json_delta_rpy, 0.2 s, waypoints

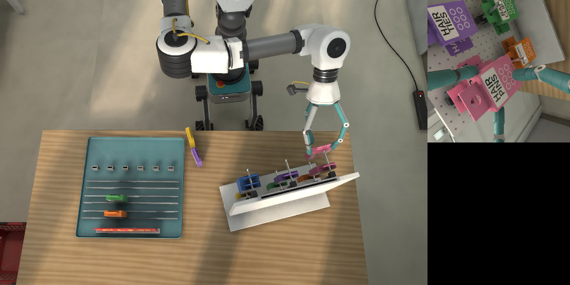R 655 158 256, 66 1 -76, -49 76 -42, 54, tips 0 -37 199, 23 13 198, -32 19 199. Base. Camera 890 -165 1139, -30 3 -95, 10 100 0

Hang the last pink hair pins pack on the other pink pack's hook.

{"arm": {"position": {"x": 27.9, "y": 2.7, "z": -6.2}, "rotation": {"roll": 0.1, "pitch": 0.4, "yaw": -0.1}, "grip": 0.22, "thumb": {"thumb_x": 0.0, "thumb_y": 5.7, "thumb_z": -0.8}, "index": {"index_x": 0.2, "index_y": 0.4, "index_z": 0.2}, "middle": {"middle_x": 6.7, "middle_y": -8.5, "middle_z": -1.9}}, "base": {"forward": 0.1, "left": -0.1, "turn_left": 0.0}}
